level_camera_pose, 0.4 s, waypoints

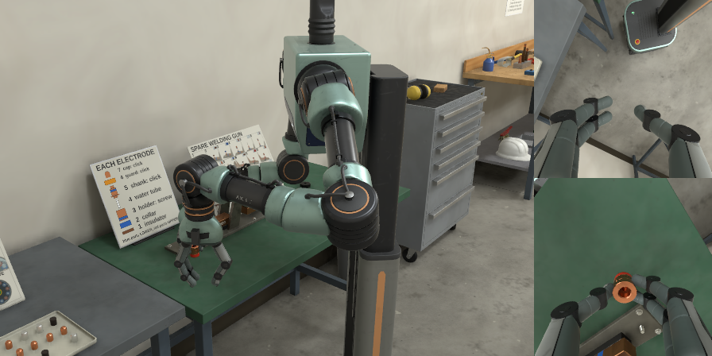R -238 861 1613, 0 100 0, -98 0 -19, 19, tips 0 -18 144, 12 20 146, -12 16 146. L -137 626 1036, 1 100 2, 98 -1 -19, 29, tips 0 24 145, 12 -22 146, -12 -22 146. Base. Camera 940, 0 36 93, 100 1 0
R440715653500600500402500481019t500500500i500500500m500500500 L466656509501600502598499481029t500500500i500500500m500500500 B500500500

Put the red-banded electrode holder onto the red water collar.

R440715653501600500402501481004t500519492i500484494m500485494 L466657509501600502598499481030 B492490485
